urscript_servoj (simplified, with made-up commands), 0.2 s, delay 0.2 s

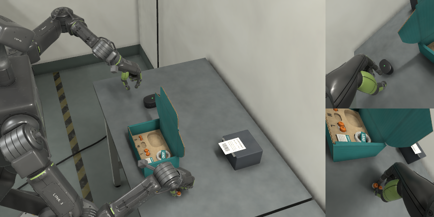R joints 24 34 -2 97 54 -89 -29, 496 -307 16, -4 -4 -100, 77 64 -6, 2, tips 15 35 124, 16 60 125, 7 43 72, -10 40 64, -21 39 58. L joints 93 52 -92 124 56 -79 76, 468 173 134, -1 0 -100, -100 -2 1, 9, tips 15 -30 125, 15 -64 126, 6 -44 74, -10 -40 66, -21 -39 60. Torso joints 368. Base. Camera 194 -1085 1165, 23 71 -67, 95 -31 0
right: servoj([0.4227, 0.5874, -0.0376, 1.6877, 0.9424, -1.5568, -0.5055])
right: rq_move(250)
right: set_thumb([0.015, 0.035, 0.124])
right: set_index([0.016, 0.060, 0.125])
right: set_middle([0.007, 0.043, 0.072])
right: set_ring([-0.010, 0.040, 0.064])
right: set_little([-0.021, 0.039, 0.058])
left: servoj([1.6212, 0.9089, -1.6119, 2.1556, 0.9781, -1.3775, 1.3295])
left: rq_move(230)
left: set_thumb([0.015, -0.030, 0.125])
left: set_index([0.015, -0.064, 0.126])
left: set_middle([0.006, -0.044, 0.074])
left: set_ring([-0.010, -0.040, 0.066])
left: set_little([-0.021, -0.039, 0.060])
set_torso([0.368])
set_base([0.000, 0.000, 0.0000])

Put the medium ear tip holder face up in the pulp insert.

right: servoj([0.4849, 0.5827, -0.0457, 1.8884, 0.8733, -1.7001, -0.2036])
right: rq_move(255)
right: set_thumb([0.016, 0.044, 0.123])
right: set_index([0.016, 0.051, 0.124])
right: set_middle([0.007, 0.044, 0.068])
right: set_ring([-0.010, 0.040, 0.061])
right: set_little([-0.021, 0.040, 0.055])
left: servoj([1.6214, 0.9096, -1.6118, 2.1564, 0.9782, -1.3776, 1.3298])
left: rq_move(229)
left: set_index([0.015, -0.063, 0.125])
left: set_ring([-0.010, -0.040, 0.065])
left: set_little([-0.021, -0.039, 0.059])
set_base([0.000, 0.000, 0.0001])
